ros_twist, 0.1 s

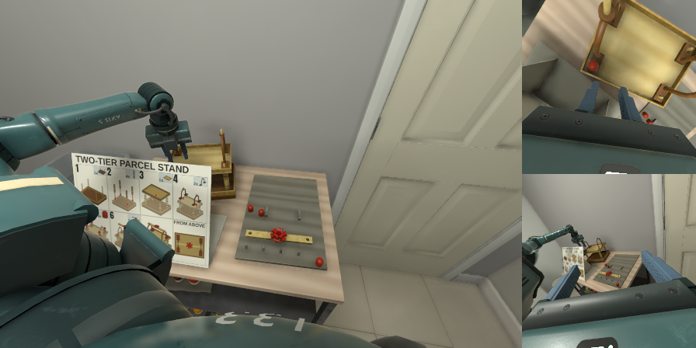R 343 -233 1201, 45 89 -7, 88 -45 -12, 110. L 383 565 1037, 15 21 -97, 80 -60 -1, 36. Base. Head 34 40. Camera 99 48 1408, 63 43 -65, 56 -83 0

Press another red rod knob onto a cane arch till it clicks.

right_twist: {linear: {x: 0.000, y: 0.000, z: 0.000}, angular: {x: 0.00, y: 0.00, z: 0.00}}
right_gripper: {position: 0.110}
left_twist: {linear: {x: 0.093, y: -0.217, z: 0.030}, angular: {x: -0.01, y: 0.03, z: -0.29}}
left_gripper: {position: 0.036}
cmd_vel: {linear: {x: 0.000, y: 0.000}, angular: {z: 0.00}}
head: {pan: 0.00, tilt: 0.00}
